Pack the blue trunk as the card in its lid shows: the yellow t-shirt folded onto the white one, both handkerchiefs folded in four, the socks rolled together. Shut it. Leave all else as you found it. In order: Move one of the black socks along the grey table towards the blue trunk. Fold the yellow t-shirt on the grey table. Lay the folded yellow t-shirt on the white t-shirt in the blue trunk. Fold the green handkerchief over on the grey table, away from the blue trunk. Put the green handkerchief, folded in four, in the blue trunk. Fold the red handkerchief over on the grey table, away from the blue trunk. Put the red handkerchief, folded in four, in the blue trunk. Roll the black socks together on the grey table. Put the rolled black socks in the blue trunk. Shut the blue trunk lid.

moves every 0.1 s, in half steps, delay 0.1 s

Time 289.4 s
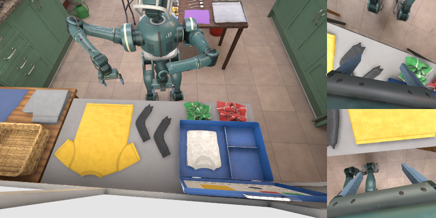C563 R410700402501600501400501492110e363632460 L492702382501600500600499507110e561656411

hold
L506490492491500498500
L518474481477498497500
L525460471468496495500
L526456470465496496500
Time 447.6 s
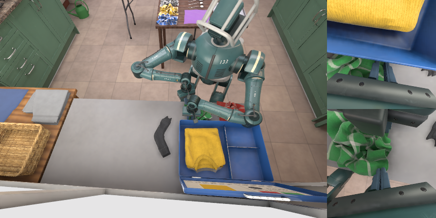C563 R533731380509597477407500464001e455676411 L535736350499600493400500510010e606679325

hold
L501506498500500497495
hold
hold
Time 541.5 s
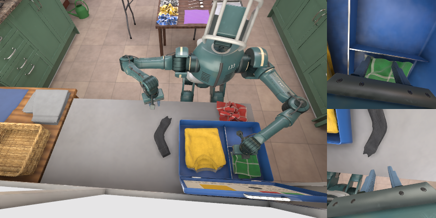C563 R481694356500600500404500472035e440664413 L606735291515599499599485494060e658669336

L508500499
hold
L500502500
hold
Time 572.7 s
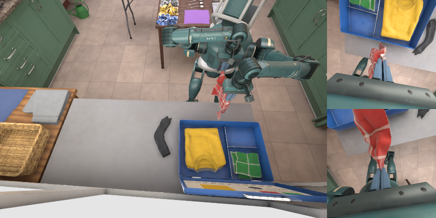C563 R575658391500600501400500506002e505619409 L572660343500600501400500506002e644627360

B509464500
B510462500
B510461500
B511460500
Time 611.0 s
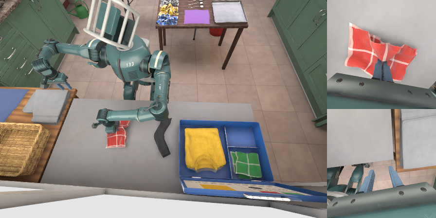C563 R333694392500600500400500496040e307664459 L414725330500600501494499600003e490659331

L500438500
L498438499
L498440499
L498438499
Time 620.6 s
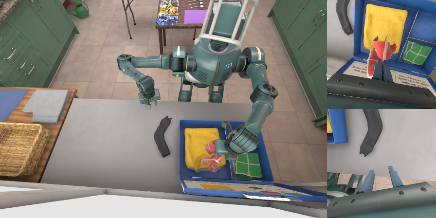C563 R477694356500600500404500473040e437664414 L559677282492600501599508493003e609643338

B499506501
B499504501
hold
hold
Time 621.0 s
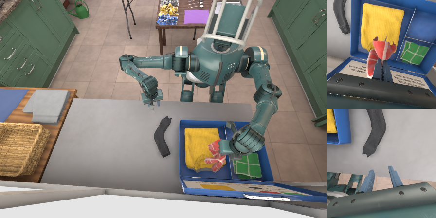C563 R480694356500600500404500472040e439664414 L562677282492600501599508494003e611643338

hold
hold
hold
hold
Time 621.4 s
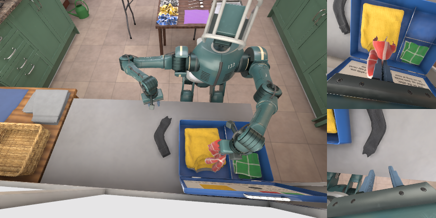C563 R480694356500600500404500472040e439664414 L562677282492600501599508494003e611643338

hold
hold
hold
hold
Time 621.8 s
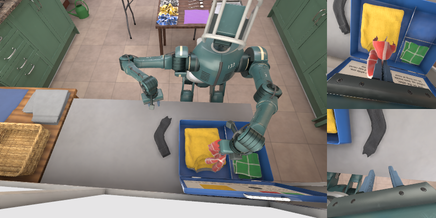C563 R480694356500600500404500472040e439664414 L562677282492600501599508494003e611643338

hold
hold
hold
L508518499500500503500
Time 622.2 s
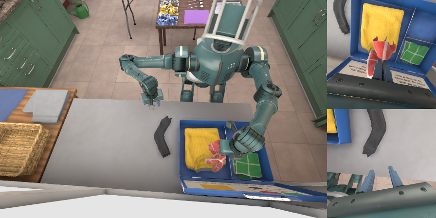C563 R480694356500600500404500472040e439664414 L562677282492600501599508494003e611643338

L516534499501500506500
L520544498501500508500
L518542499500500510500
L518542499501500508500
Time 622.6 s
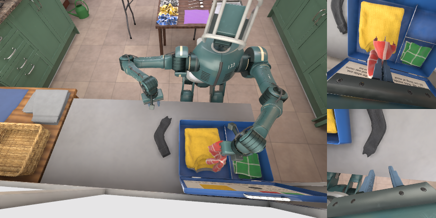C563 R480694356500600500404500472040e439664414 L565683282488599501599512494003e623649335

L520542498501500508500
L521538499503500510500
L526534500501500508500
L528532499501500508500
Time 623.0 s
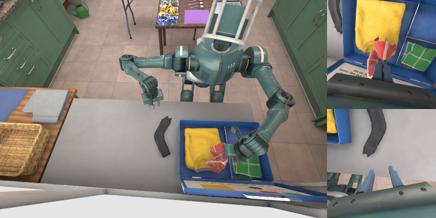C563 R480694356500600500404500472040e439664414 L568691281482598501598518494003e630653333

L527532498501500508500
L527532498501500508500
L530532498501500508500
L534528499501500508500
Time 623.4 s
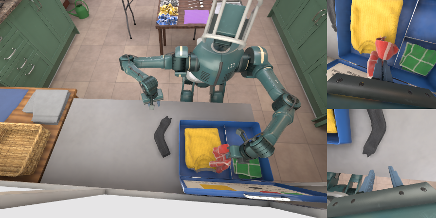C563 R480694356500600500404500472040e439664414 L574698281476597502597524494003e640658333

L537524498501500508500
L538522497499500507500
L541524496499500507500
L541524496501500508500
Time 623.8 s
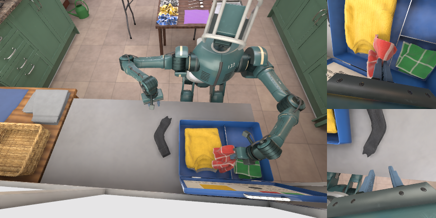C563 R480694356500600500404500472040e439664414 L582704280470595502595530494003e651664334

L540524498501500508500
L538522497500500503500
L540522498
L540522498500500497500
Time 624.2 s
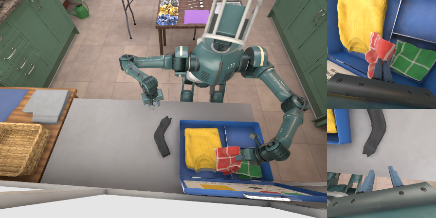C563 R480694356500600500404500472040e439664414 L590708280466594502594534494003e657667336

L540522498500500497500
L540522498501500496500
L540522498501500496500
L538522497501500493500
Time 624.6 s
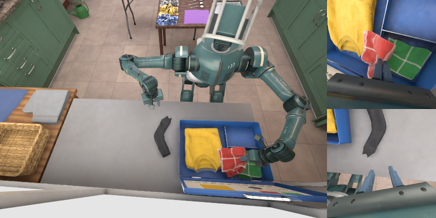C563 R480694356500600500404500472040e439664414 L598713279468595502595532494003e661669338

L535524497499500492500
L535524497499500489500
L537526498499500489500
L537524498499500489500
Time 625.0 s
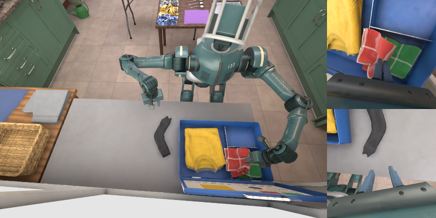C563 R480694356500600500404500472040e439664414 L606717279474596502596526494003e664670339

L535526497500500487500
L535526497500500487500
L535530497498500486500
L537530498498500486500
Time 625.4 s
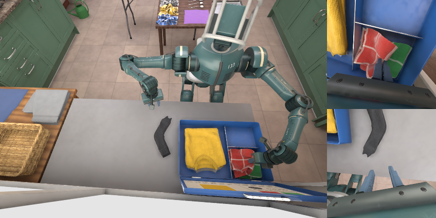C563 R480694356500600500404500472040e439664414 L613723278482598501598518494003e666671340

L534528499500500487500
L523518500500500490500
hold
hold
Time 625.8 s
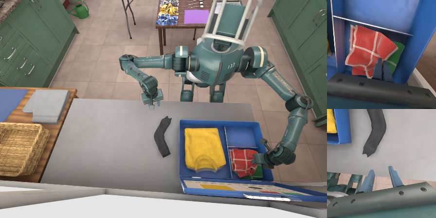C563 R480694356500600500404500472040e439664414 L620728278491600501599509493003e667672341

L498498499
hold
L499498494500498500500
L500498490500496500500
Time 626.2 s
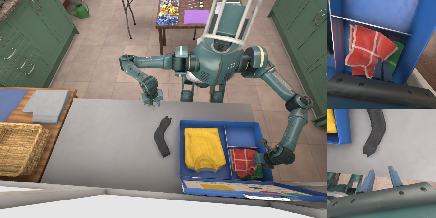C563 R480694356500600500404500472040e439664414 L620728278492600501599508494003e667672341

L500498487500494500500
L500498487
L500498487500496500500
L501500488500496500500
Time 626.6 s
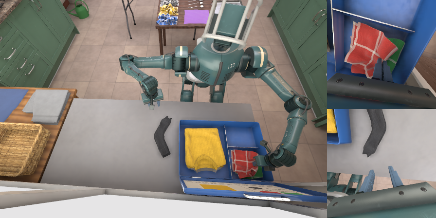C563 R480694356500600500404500472040e439664414 L620728275492600501600508497003e665672340

L501500488500496500500
L500498487500496500500
L500498487500496500500
L500498487500496500500
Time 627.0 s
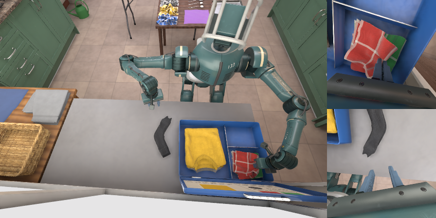C563 R480694356500600500404500472040e439664414 L620728273491600501600509500003e663672339

L501500488500494500500
L500498487
L501498488500496500500
L502500491
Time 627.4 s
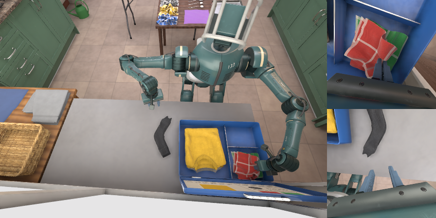C563 R480694356500600500404500472040e439664414 L620727270491600501600509503003e660672337

L500500497500498500500
hold
L500500500
hold
hold
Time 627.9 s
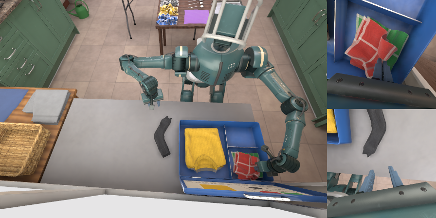C563 R480694356500600500404500472040e439664414 L620727270491600500600509504003e659671337

L500504503500504500500
L499506507500508500500
L501508508500508500500
L501508508498508499500
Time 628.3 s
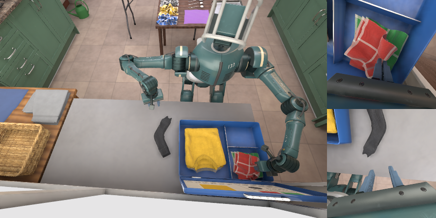C563 R480694356500600500404500472040e439664414 L620728270491600501600509501003e660672337

L501508508498510499500
L499506507500510500500
L499504504
hold
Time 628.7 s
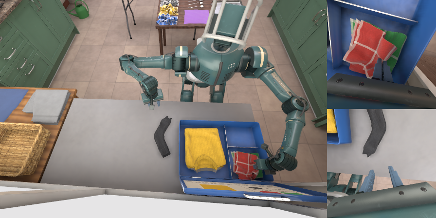C563 R480694356500600500404500472040e439664414 L621730272492600501599509494003e661673338

hold
L502498501500500500510
L503498500500500500507
hold
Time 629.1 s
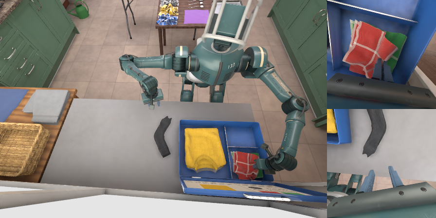C563 R480694356500600500404500472040e439664414 L621730272491600501599509494008e662673338

L501498498500500500503
L503498500
L503498500500500500504
hold
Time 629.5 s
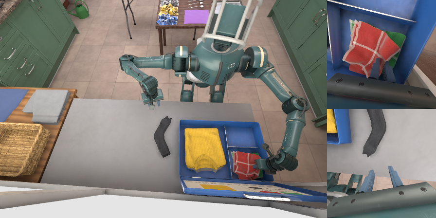C563 R480694356500600500404500472040e439664414 L621729272491600501599509494012e662672338

L503498500
L506494499
L508490499
L510486500
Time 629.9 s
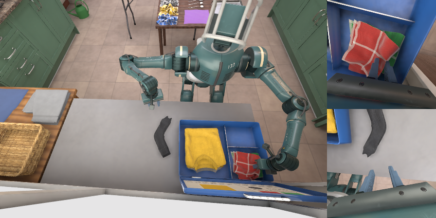C563 R480694356500600500404500472040e439664414 L622729272491600501599509494016e662672338

L510486500
L510486500
L510486500
L507480501
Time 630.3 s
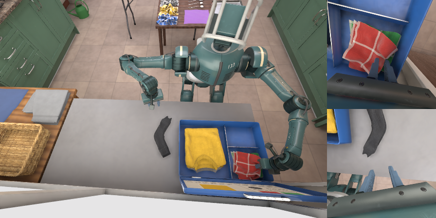C563 R480694356500600500404500472040e439664414 L624726272491600501599509494016e663671339

L504474501
L503470502
L499472504
L480476510500500497500
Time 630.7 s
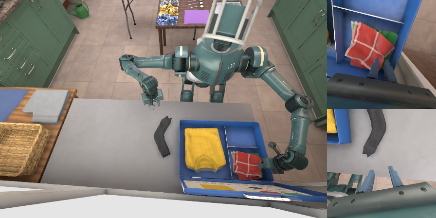C563 R480694356500600500404500472040e439664414 L625721272491600501599509494016e664669339

L459478514499500494497
L448480518499500492500
L447482519499500492500
L447482519501500493500
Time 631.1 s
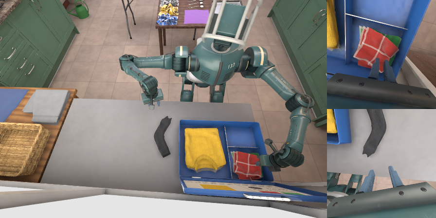C563 R480694356500600500404500472040e439664414 L618716275495600500600505494013e662666338

L449482516501500493500
L469488511
L489496504
hold
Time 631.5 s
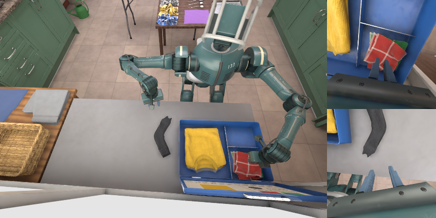C563 R480694356500600500404500472040e439664414 L609713278500600500600500494013e657664336

hold
L492536507497500500500
L486572512493500499500
L483594515490500500500e515534504
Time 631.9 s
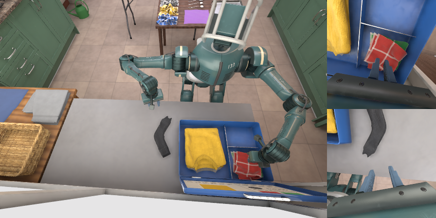C563 R480694356500600500404500472040e439664414 L608715278500600499600500494013e657665336

L483586515492500501500
L488560509494500501500
L495532504
L500516500
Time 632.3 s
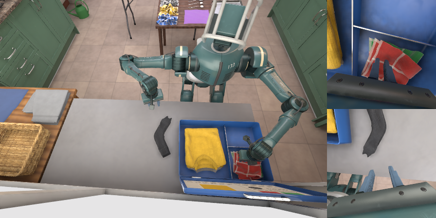C563 R480694356500600500404500472040e439664414 L605732281500600493600500494013e660672337

L500514500
L501510493
L499502489500500500497
L498498486
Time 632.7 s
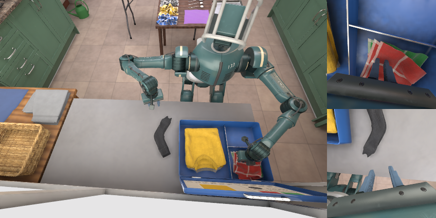C563 R480694356500600500404500472040e439664414 L605735281500600493600500494013e659673337

L499498484
L499500484
L498500486
L498498486
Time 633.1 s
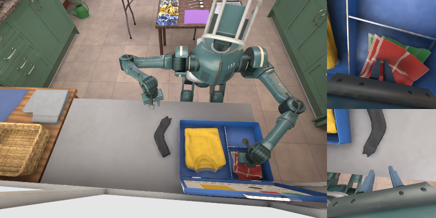C563 R480694356500600500404500472040e439664414 L605735277500600493600500494010e656673336

L499498484500500500503
L499498484
L498500486
L498500486499500502497
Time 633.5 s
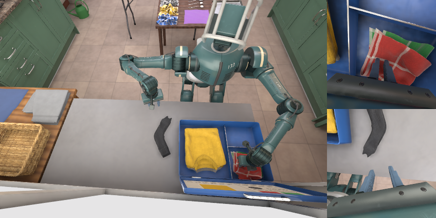C563 R480694356500600500404500472040e439664414 L604734275500600493600500494013e654673335

L501500486
L501500486500500500503
L498500486
hold
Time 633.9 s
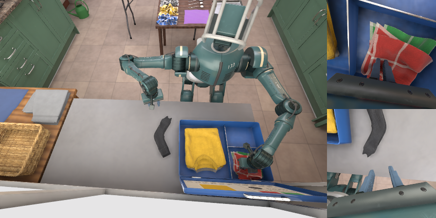C563 R480694356500600500404500472040e439664414 L604734272499600493600500494010e652673335

hold
L501500498
hold
hold
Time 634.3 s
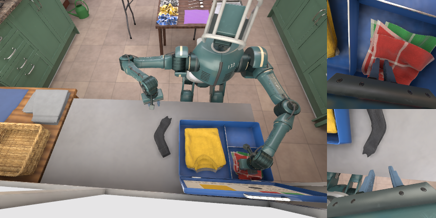C563 R480694356500600500404500472040e439664414 L604734271499600493600500494013e650673334

hold
L499500507
L502500514
L502500517
L502502517
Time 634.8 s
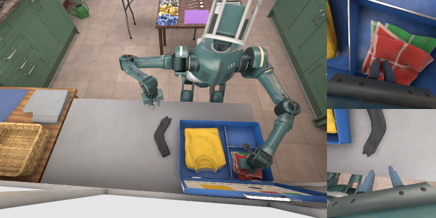C563 R480694356500600500404500472040e439664414 L604734272499600493600500494013e653673335

L499502517
L502502517
L502500517
L501498516
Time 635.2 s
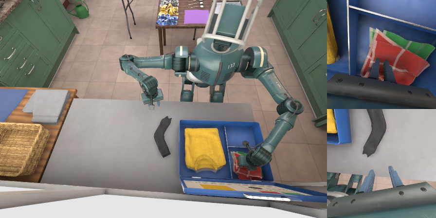C563 R480694356500600500404500472040e439664414 L605735276499600493600500494013e656673336

L499480512
L499460507
L498446503
L498450503500498500503
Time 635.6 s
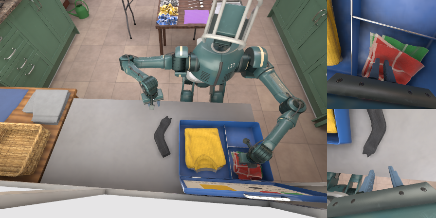C563 R480694356500600500404500472040e439664414 L605729278499600493600500494013e657670336

L496468502498488503500
L494488501495476509503
L496496499493470512500
L497498498493468512503
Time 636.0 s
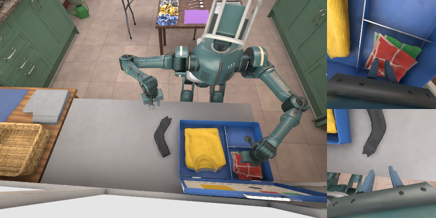C563 R480694356500600500404500472040e439664414 L604723278496599490600504505017e660669337

L497498498493468509500
L497498498493468509500
L496496499493468512500
L496496499493468512505
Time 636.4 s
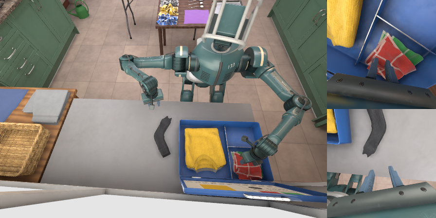C563 R480694356500600500404500472040e439664414 L603723278493598484596511525020e662669338

L497496498494468511500
L494496498494470511500
L497496498491470511500
L497498498491468511505
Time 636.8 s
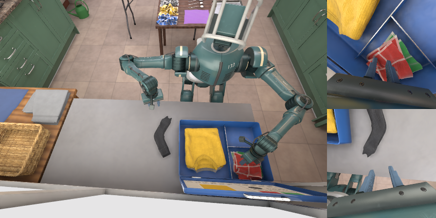C563 R480694356500600500404500472040e439664414 L602722277489596476585522548025e666670340

L497498498494468511500
L497496498494468511500
L498496499493468512500
L498496499491468511505
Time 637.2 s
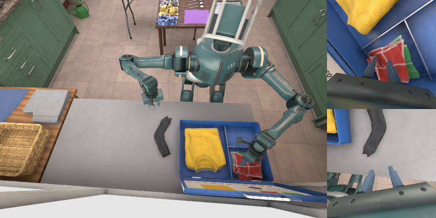C563 R480694356500600500404500472040e439664414 L601721277488594469572530563030e667671341

L497498498493470509500
L497496498494470511500
L500496497493468512500
L500496497493468512505
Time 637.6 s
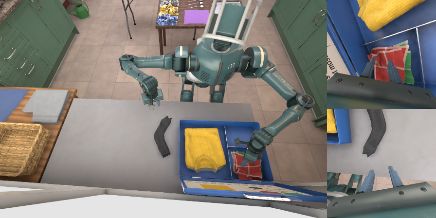C563 R480694356500600500404500472040e439664414 L601721276489592461554538575035e669672342

L498496499493468509500
L498496499493468509500
L498498499494468511500
L500498497493468512505
